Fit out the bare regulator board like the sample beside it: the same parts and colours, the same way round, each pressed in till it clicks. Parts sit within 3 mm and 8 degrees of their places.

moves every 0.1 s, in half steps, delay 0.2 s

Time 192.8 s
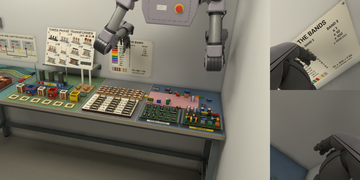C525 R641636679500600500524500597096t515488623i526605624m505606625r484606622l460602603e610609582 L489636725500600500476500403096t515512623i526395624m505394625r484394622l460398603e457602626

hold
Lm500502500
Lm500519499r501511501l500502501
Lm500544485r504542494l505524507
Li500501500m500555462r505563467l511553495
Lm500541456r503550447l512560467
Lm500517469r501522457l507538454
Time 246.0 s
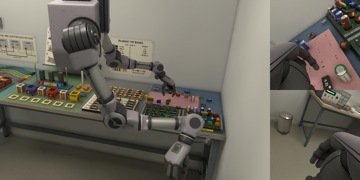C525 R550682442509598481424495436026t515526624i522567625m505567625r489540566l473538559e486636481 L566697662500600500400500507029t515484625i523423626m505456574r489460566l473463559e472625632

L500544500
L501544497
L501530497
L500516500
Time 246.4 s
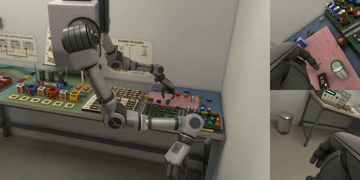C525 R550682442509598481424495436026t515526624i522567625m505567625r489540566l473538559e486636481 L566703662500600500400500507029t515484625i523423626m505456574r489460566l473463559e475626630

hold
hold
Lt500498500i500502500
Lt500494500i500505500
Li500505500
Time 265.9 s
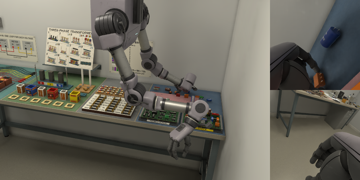C525 R557682478503598479408495461026t515526624i522567625m505567625r489540566l473538559e506636534 L587709699452586519479511403017t515476624i522432626m505456574r489460566l473463560e529637660

Lt500496500i499505500
Lt500496500i499506500
Lt501499500i500503499
Lt501494498i499507497m500500499r500500498l500500499
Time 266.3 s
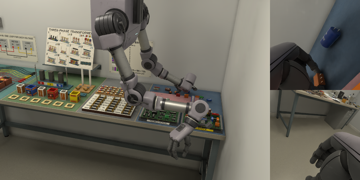C525 R557682478503598479408495461026t515526624i522567625m505567625r489540566l473538559e506636534 L587709699452586519479511403011t515473624i522437626m505456574r489460566l473463560e529637660

Lt501489497i499511496m500500497r500500497l500500497
Lt501487496i499512496
Lt502487497i499512496m500500497r500500497l500500497
Lm500500497r500500497l500500498
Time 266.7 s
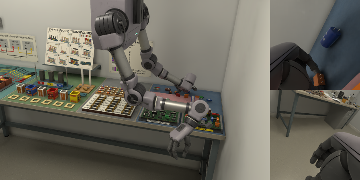C525 R557682478503598479408495461026t515526624i522567625m505567625r489540566l473538559e506636534 L587709699452586519479511403010t514472624i522438625m505456573r489460564l473463558e529637660

Lm500500497l500500498
Lm500500497r500500497l500500498
hold
R501502502503498501500t500498500i500502500m500502500 L500496500m500500497r500499497l500499498
R504510509512492501500 L502478499
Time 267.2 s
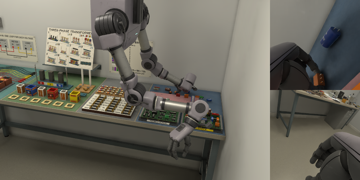C525 R557682478503598479408495461026t515526624i522567625m505567625r489540566l473538559e506636534 L587709699452586519479511403009t514471624i522438625m505456568r489460560l473463555e529637660

R507518516521486504500 L504456500m500500497r500499498l500499498
R509520520526482504500 L503428501
R509520520528482503500 L501410497499500503500
R508520523528482503500 L497430488491504509500m500499499r500499499l500499499
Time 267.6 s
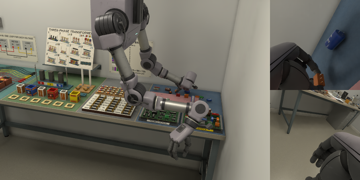C525 R557684480503599488410497456029t515525624i522569625m505569625r489540566l473538559e507636534 L587704699453586520479511403009t514471624i522438625m505456565r488459557l473462552e528637662

R508520523528480503500 L494464476481510515500
R510518522527480501500 L491492471474514520500
R508516523529480500500 L490506467472516521500
R509514525526480499500 L491512465472516521500
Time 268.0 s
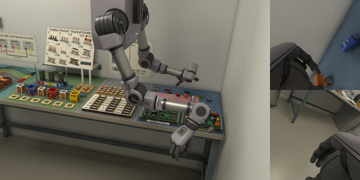C525 R559688486501600508417506444030t515524624i522569625m505569625r489540566l473538559e507636533 L587690696449585515476503403010t514471624i522438625m505456563r488458556l472461551e524637667

R509514525526480499500 L490514463471516519500
R510514526526480499500 L493512464471516518500
R509512525527478497500 L492510462471518518500
R510510526527478497500 L492510462471518518500
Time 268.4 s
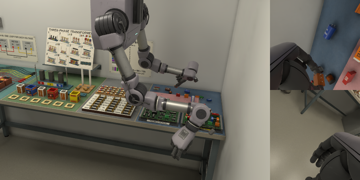C525 R561692492498596528427518434030t515524624i522569625m505569625r489540566l473538559e508636532 L584692689437578506465479409010t514471624i522438625m505455563r488458556l472461551e524637666

R509510525525480497500 L489510461471518518500
R510508526525480497500 L492506462472520515500
R508506527524478496500 L494504461471520513500t504487497l500499500
R508506527526478495500 L493504459468520512500
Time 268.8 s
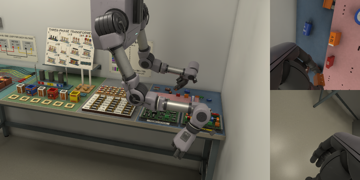C525 R563694498494589546438533429030t515524624i522569625m505569625r489540566l473538559e509635531 L581694680427569499458455421010t514471624i522438625m505455563r488458556l472461551e525637664

R508506527526478495500 L492504462468520512500
R507504525524478494500 L492502462470520511500
R508502527525478491500 L494502461470520511500
R508502527525480491500 L494500461469522509500
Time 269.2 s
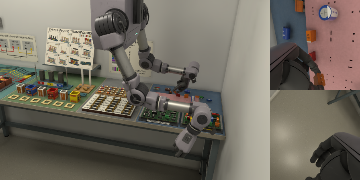C525 R564695504489580559450547427030t515524624i522569625m505569625r489540566l473538559e510635531 L580695673422562496453437438010t515471624i522438625m505455563r488458556l472460551e525638663

R508500527525480493500 L495500460468522508500
R507500525523478492500 L494500461470522507500
R507498525524478489500 L494498461470522507500
R507498525524478489500 L494498461469522505500
